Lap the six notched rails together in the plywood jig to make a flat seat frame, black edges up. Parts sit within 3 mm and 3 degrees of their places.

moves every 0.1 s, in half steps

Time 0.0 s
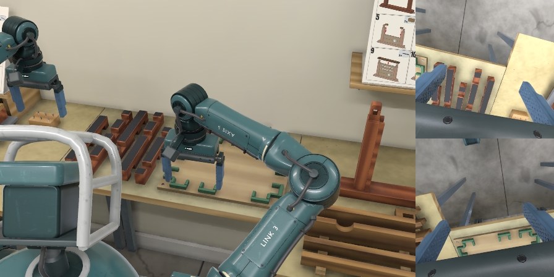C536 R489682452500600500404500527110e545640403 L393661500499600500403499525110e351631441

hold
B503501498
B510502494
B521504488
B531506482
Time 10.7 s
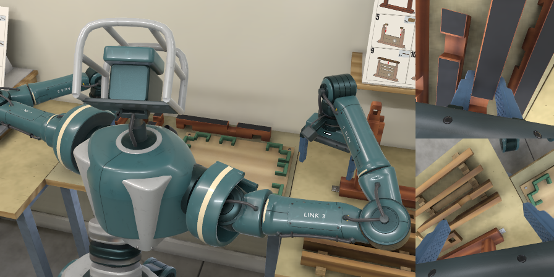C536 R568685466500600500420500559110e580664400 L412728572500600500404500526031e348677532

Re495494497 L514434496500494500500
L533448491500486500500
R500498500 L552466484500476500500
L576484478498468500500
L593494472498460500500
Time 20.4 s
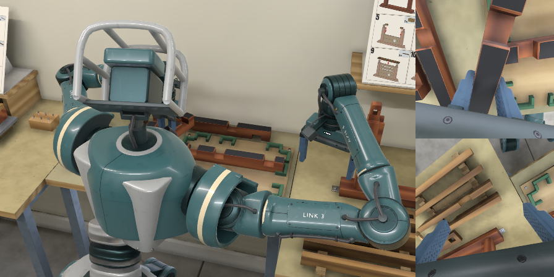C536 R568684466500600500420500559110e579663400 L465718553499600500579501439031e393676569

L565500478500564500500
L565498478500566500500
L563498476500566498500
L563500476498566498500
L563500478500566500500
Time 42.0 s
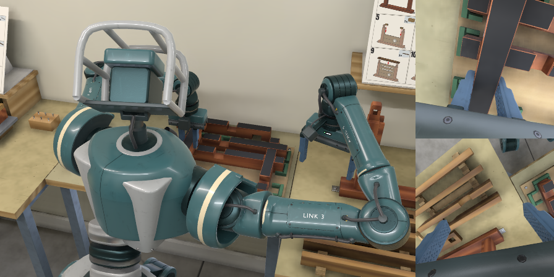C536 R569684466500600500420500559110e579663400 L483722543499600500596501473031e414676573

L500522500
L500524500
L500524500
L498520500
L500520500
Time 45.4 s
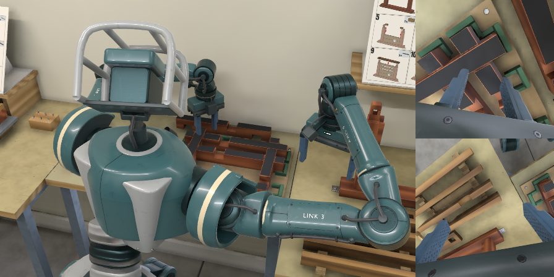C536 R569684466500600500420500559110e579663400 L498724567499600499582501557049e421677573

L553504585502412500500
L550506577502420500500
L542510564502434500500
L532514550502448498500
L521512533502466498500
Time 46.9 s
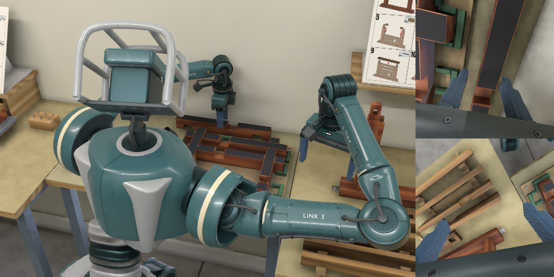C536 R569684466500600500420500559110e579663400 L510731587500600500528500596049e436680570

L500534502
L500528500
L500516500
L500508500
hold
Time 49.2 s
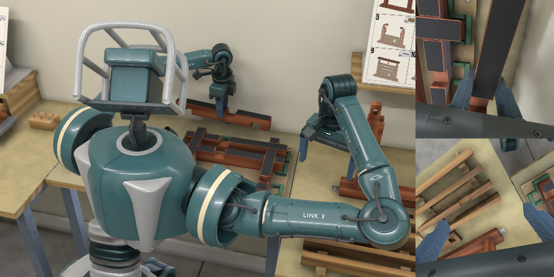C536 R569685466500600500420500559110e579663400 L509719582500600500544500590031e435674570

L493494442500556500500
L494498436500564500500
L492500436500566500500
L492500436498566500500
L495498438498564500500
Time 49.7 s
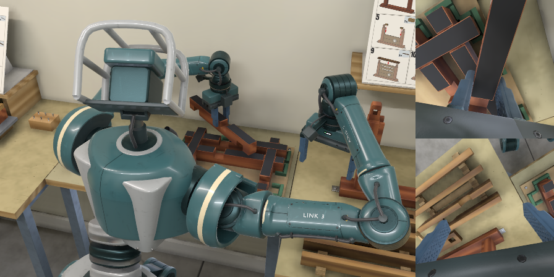C536 R569684466500600500420500559110e579663400 L508719566500600500586500550031e433674571

L497498440500564500500
L495498442500566500500
L495498442500566500500
L496498444500566500500
L496498446500566500500
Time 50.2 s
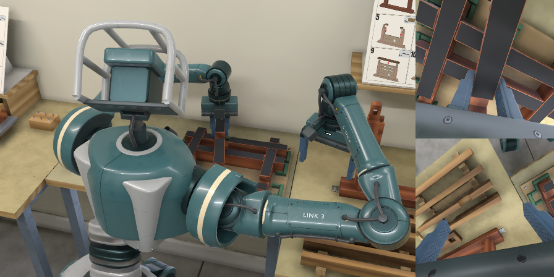C536 R569684466500600500420500559110e579663400 L507718550500600500599500490031e434675571

L498498448500566500500
L498498450500564500500
L498498450500564500500
L497498452500566500500
L499498454500566500500
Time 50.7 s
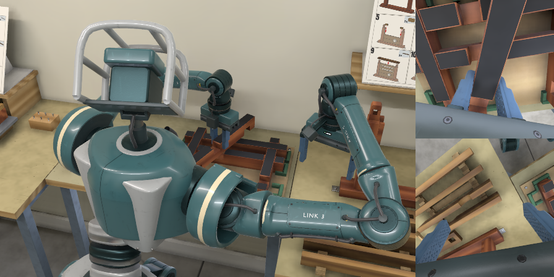C536 R569684466500600500420500559110e579663400 L507718538500600500579500438031e439675569

L499498456500564500500
L499498456500564500500
L500498458500566500500
L500498460500566500500
L500500462500564500500
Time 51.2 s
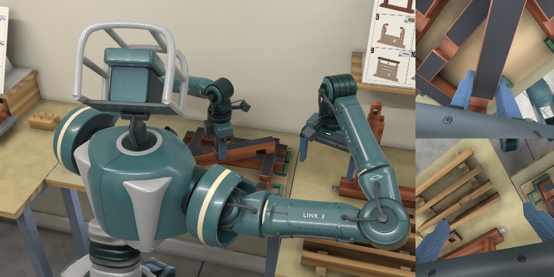C536 R569684466500600500420500559110e579663400 L507718525500600500521500402031e445676567

L501502464500562500500
L502508471500552500500
L503512477500542500500
L502510484500528500500
L500504490500518500500
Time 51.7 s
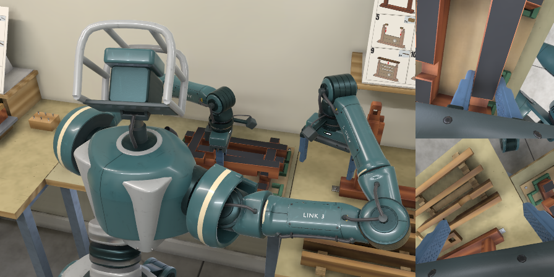C536 R569684466500600500420500559110e579663400 L507721518500600500478500402031e450678565

L499502496
hold
L500498500500500500500
hold
L500498500
L500500500
L502504502
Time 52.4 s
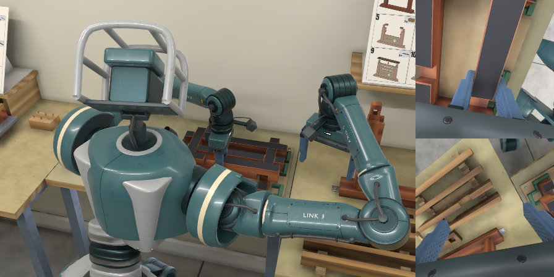C536 R569684466500600500420500559110e579663400 L507722517500600500473500404031e450678565

L502510502
L502516500
L502520500
L500524500
L500522500
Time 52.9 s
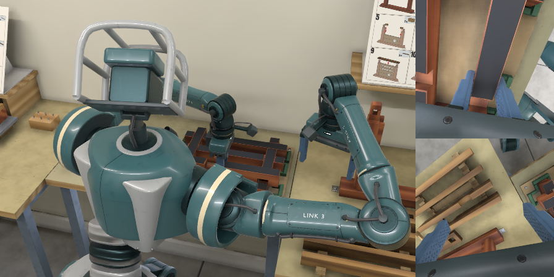C536 R569684466500600500420500559110e579663400 L508727517500600500473500404031e450681565

L500520500
L500518500
L500518500
L498516500
L498514500
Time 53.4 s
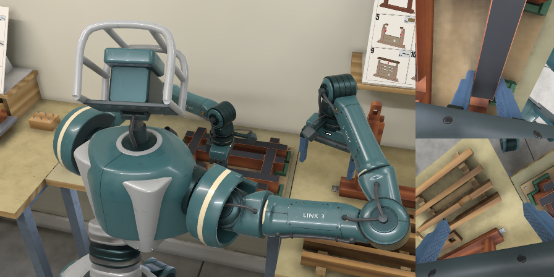C536 R569684466500600500420500559110e579663400 L508732517500600500473500404031e449684565

L500512500
L500510498
hold
hold
L500500500
hold
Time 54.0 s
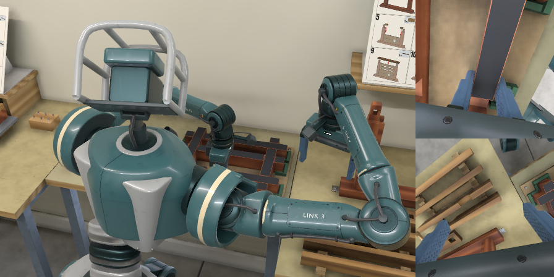C536 R569684466500600500420500559110e579663400 L508734517500600500473500404031e449685565

L500502500500500500514
hold
hold
hold
L500498500
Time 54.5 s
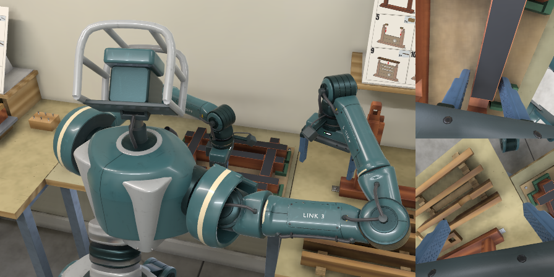C536 R569684466500600500420500559110e579663400 L508735517500600500473500404045e449685565

L500492500
L500482500
L500466500
L498454500
L489460506500496502500
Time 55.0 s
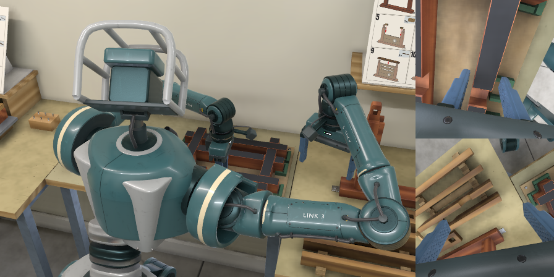C536 R569684466500600500420500559110e579663400 L507728517501600500473500404045e449682566

L478470513500490502500
L459484522500484500500
L440494533500476500500e433494528
L420500545500466500500e408498532
L403500553500460500500e385500528
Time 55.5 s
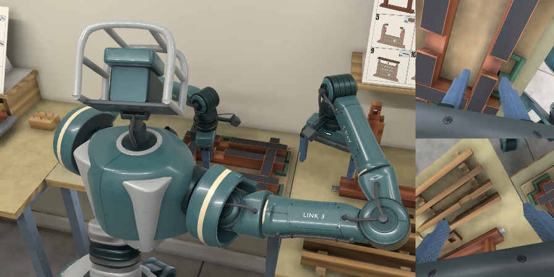C536 R569685466500600500420500559110e579663400 L494724524501600500492500400045e435679571

L395500556500458502500e372502521
L394500559500456502500e362500509
L392500559500456502500
L392500559500456500500
L394502559500456500500
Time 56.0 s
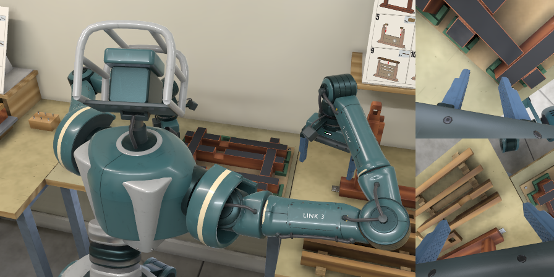C536 R569684466500600500420500559110e579663400 L465724540501600501532500405045e396680570

L394502559498456502500
L392500559498456502500
L392500559500456502500
L394500559500456502500
L394500561500456502500
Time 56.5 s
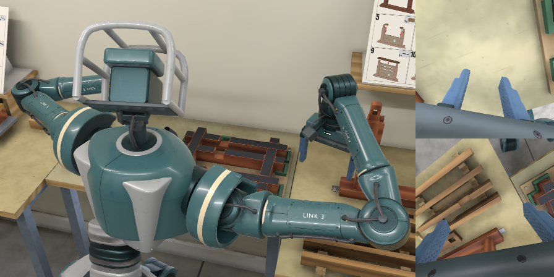C536 R568684466500600500420500559110e579663400 L436724555500600500568500426045e361679550

L394500561502456502500
L394500561502456502500e436494415
L396502560500456500500e454498424
L402506557500458500500e466500438
L414510549500464502500
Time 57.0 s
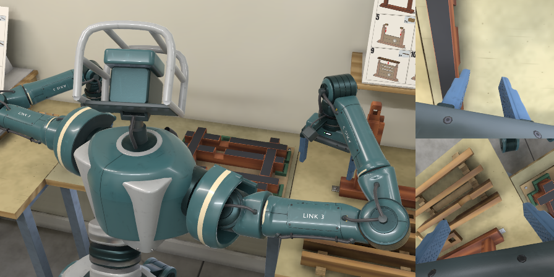C536 R568684466500600500420500559110e579663400 L407724571500600500591500460045e345678527

L431512539500472502500
L453512525500482502500
L472508516502490502500
L487504508
L496502503500498500500
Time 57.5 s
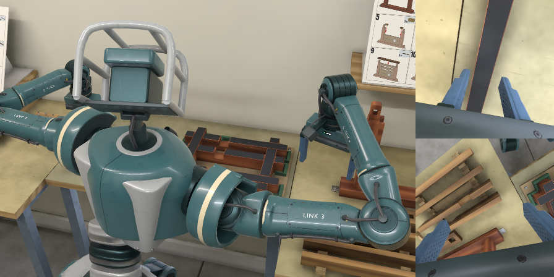C536 R569684466500600500420500559110e579663400 L395727577499600500597501474045e343677522

hold
hold
hold
hold
L500508498
L497518496
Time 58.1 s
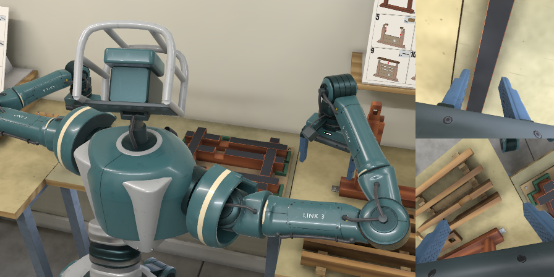C536 R569684466500600500420500559110e579663400 L395728577499600500597500475045e343677522

L497528496
L498534498
L498534500
L500530498
L500518500
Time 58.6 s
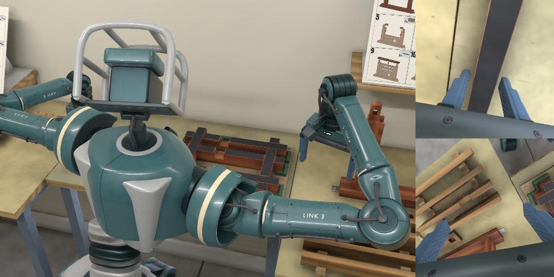C536 R568684466500600500420500559110e579663400 L395736576499600500597501475045e343676521

L500508500
L500504500
hold
L500500500
L500500500500500500471
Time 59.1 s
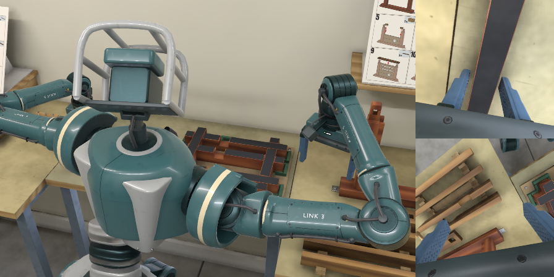C536 R569684466500600500420500559110e579663400 L395737576499600500597501475045e343676521

hold
hold
hold
hold
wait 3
L500490500
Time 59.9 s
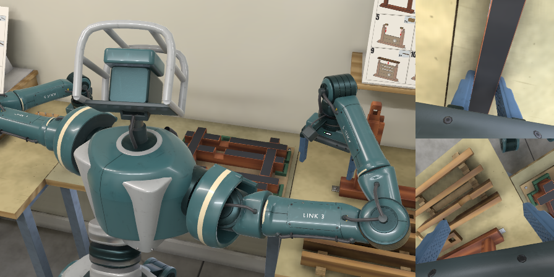C536 R568684466500600500420500559110e579663400 L395737576499600500597501475031e343676521

L500478500
L500456500e497508496
L502438500
L506432499500504500500
L514438496500512500500
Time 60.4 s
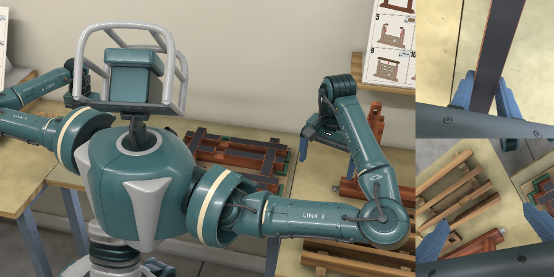C536 R568684466500600500420500559110e579663400 L395723576500600500596500473031e343677522

L527454490500524500500
L542472484500534500500
L558486479500548500500
L571496473500558500500
L576500470500564500500
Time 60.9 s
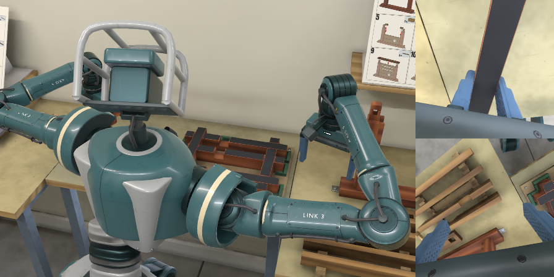C536 R568684466500600500420500559110e579663400 L410718571499600500577501436031e347677530

L578498468500566500500
L580498468500566500500
L580500470498566500500
L580500470498568498500
L580498468500568498500
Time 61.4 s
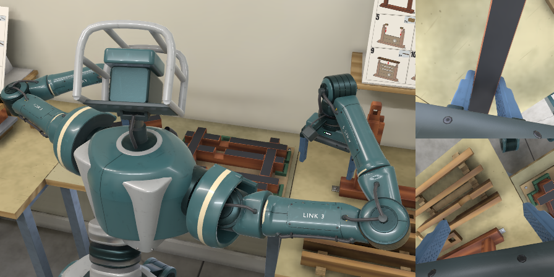C536 R568684466500600500420500559110e579663400 L432718563500600500523500403031e358678546

L580498468500566500500
Re500500498 L578498470500566500500e574498562
L580500470500566500500
L580498470500566500500
L578500470498566500500
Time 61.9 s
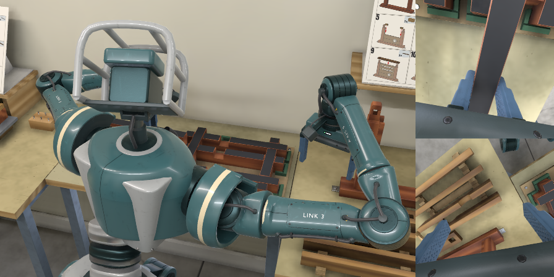C536 R569684466500600500420500559110e579663400 L454718555499600500461500408031e379679563

L578498470498566498500
L578498470500566498500e592500535
L580498470500566500500e595498528
L580498470500566500500e596494518
L580498470500566498500
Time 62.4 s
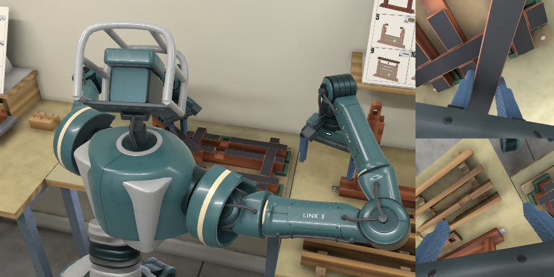C536 R569685466500600500420500559110e579663400 L474718547499600499417499444031e404679572

L580498470500566498500
L580500470500566500500
L578502470500566500500e586478493
L575504472500562498500e577474488
L563506478502554498500
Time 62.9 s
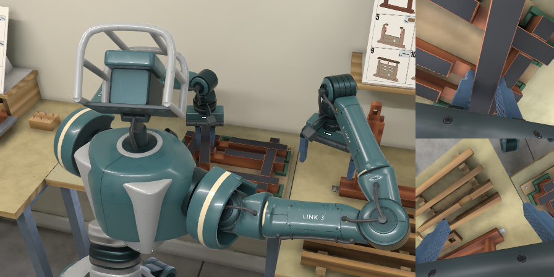C536 R569684466500600500419500559110e579664400 L497719539499600499400499507031e428676572

L552512482502544500500
L534512487500530500500
L521506491500516500500
L510502497500508498500
hold
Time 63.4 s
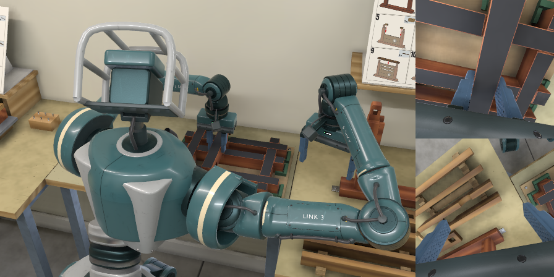C536 R569684466500600500420500559110e579664400 L504722536499600500404499528031e438677570

hold
hold
L500500502502498500500
L501504504
L501510504
L498516502
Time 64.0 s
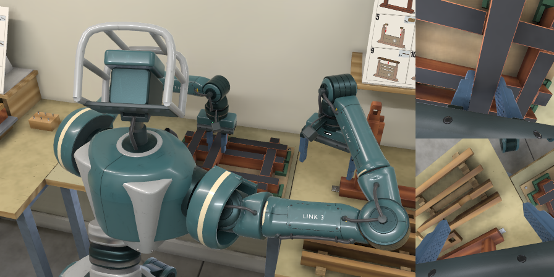C536 R569684466500600500420500559110e579664400 L504723537499600501404499527031e437678570

L498522500
L500524500
L500522500
L500520500
L500520500
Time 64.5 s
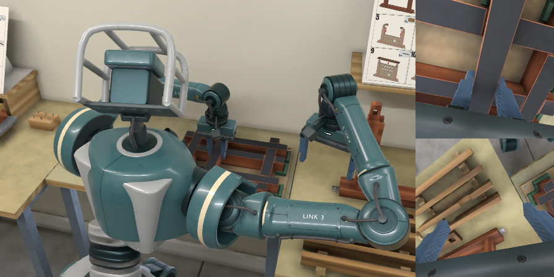C536 R569684466500600500420500559110e579664400 L504729537499600501404499527031e437681570

L500520500
L498518500
L498514500
L498512500
L498508500
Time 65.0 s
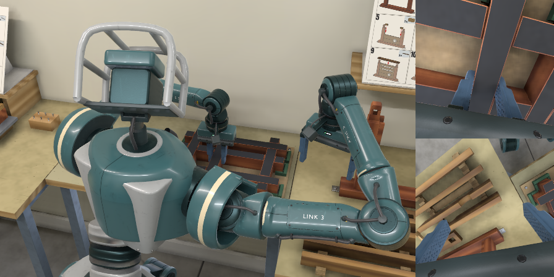C536 R569685466500600500420500559110e579664400 L504734537500600501404500527031e436684570

L498504500
hold
hold
L500498500500500500500
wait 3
L500500500500500500514
hold
hold
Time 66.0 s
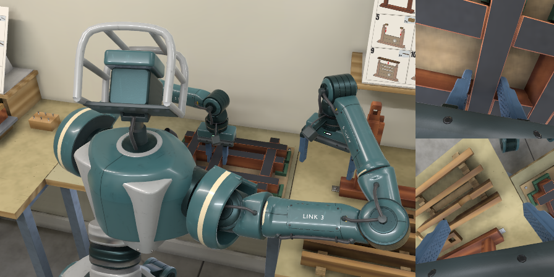C536 R568684466500600500420500559110e579664400 L504734537500600500404500527043e436684570

hold
L500498500
L498492500
L498480500
L500462500
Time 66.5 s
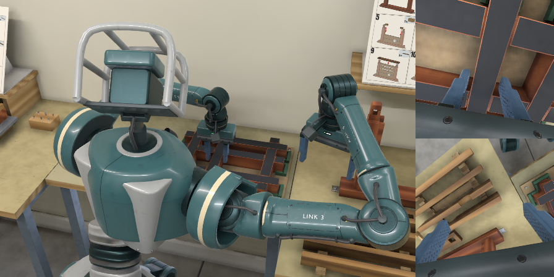C536 R569684466500600500420500559110e579664400 L504731537500600500404500527045e436683570

L500444498
L493430495
L482422491
L465422483e484438498
L454426477e473432498
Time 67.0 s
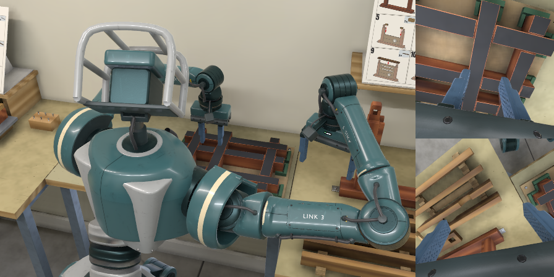C536 R569684466500600500420500559110e579664400 L499711534500600500404500527045e434672570

L451438473
L456452476500498502500
L469470482e484474498
L482486491e488478498
L493496495
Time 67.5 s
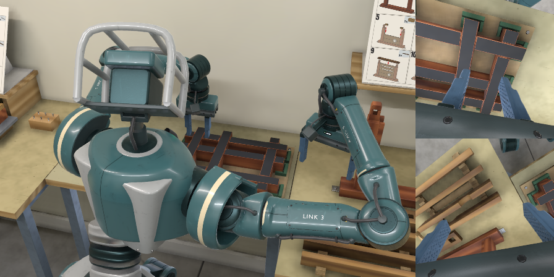C536 R568684466500600500420500559110e579664400 L490702529499600501403499526045e429662570

hold
L500500500
hold
hold
hold
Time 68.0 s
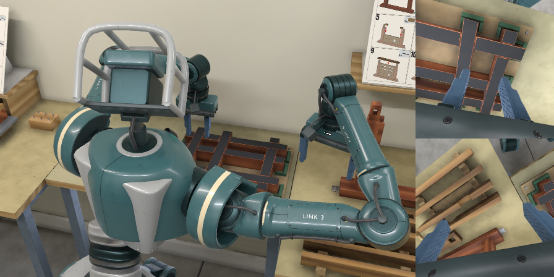C536 R569684466500600500420500559110e579664400 L490702529499600501403499526045e429662570

hold
hold
hold
hold
hold
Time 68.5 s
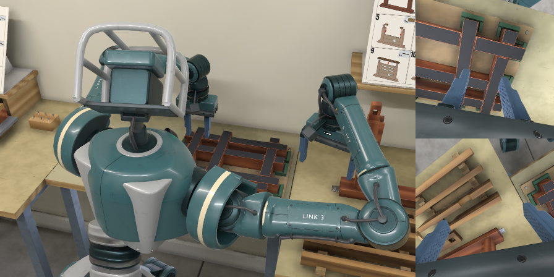C536 R569684466500600500420500559110e579664400 L490702529499600501403499526045e429662570

done
